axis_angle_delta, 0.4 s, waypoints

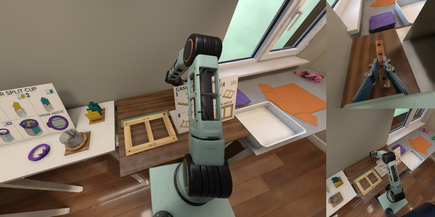R 606 -220 49, 14 -72 -68, -98 -19 0, 14. Base. Camera -4 123 643, 63 -10 -77, -16 -99 0

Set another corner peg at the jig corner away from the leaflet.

position: -1.1 4.8 2.9; rotation: -0.16 0.15 0.98 0.5; gripper: 0.1
base: -0.1 0.0 0.0
